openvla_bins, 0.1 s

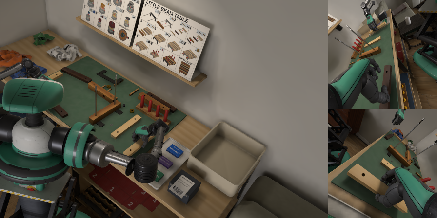R -130 185 1787, -14 73 67, -80 -48 36, 33, tips 16 23 124, 21 71 125, 4 71 125, -12 70 122, -27 68 109. L -653 -64 1865, -14 73 67, -96 -26 8, 26, tips 16 -18 106, 16 -76 108, 6 -43 74, -10 -40 66, -21 -39 60. Base. Camera 2232, 14 -73 -67

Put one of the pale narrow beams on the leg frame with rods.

128 127 128 128 128 128 45 128 129 127 128 128 128 128 128 128 128 128 128 128 128 128 128 128 128 128 128 128 71 128 128 128 128 128 128 128 128 128 128 128 128 128 128 128 128 128 128
